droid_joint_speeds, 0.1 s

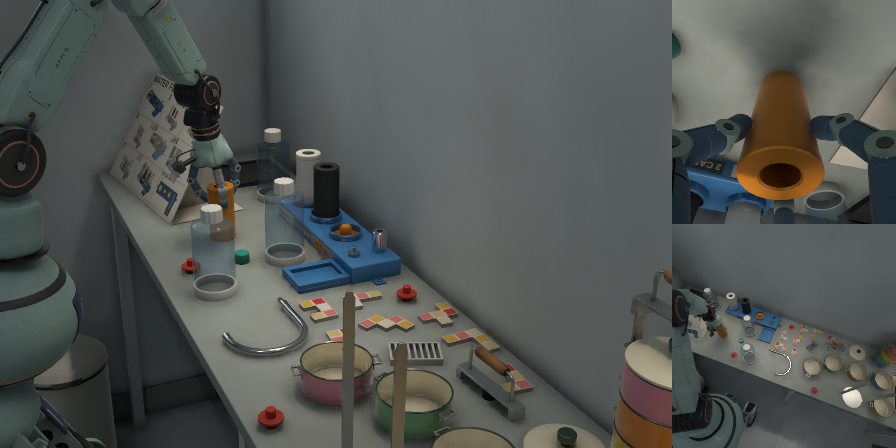R joints -27 27 114 -8 22 -50, 430 228 101, 17 9 -98, 10 99 11, 52, tips 0 -36 146, 28 15 146, -29 17 146. Torso joints 287. Base. Camera -80 -1473 777, 39 83 -39, 91 -42 1

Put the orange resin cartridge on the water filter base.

[-0.01, -0.14, 0.00, 0.04, 0.14, -0.04, 0.74, 0.000, 0.000, 0.000, 0.000, 0.000, 0.000, 0.000, 0.000, 0.000, 0.000, 0.000, 0.000, 0.00]
